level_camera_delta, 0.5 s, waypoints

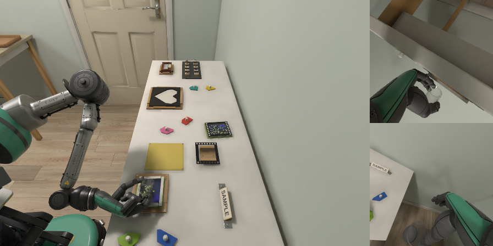R -160 366 8, 0 100 -1, 95 0 -30, 96, tips 15 -12 123, 21 106 124, 4 106 125, -13 107 122, -28 104 102. L -116 556 302, 79 -11 60, -59 -36 72, 32, tips 15 -20 125, 24 -67 126, 6 -66 125, -10 -43 56, -22 -42 51. Base. Camera 1410, 1 68 73, 100 -1 0

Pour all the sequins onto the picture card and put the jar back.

R500500499500499500500t500500500 L502498502498500507486t502484497i499507498m499507497r501501500l501501500 B500500500
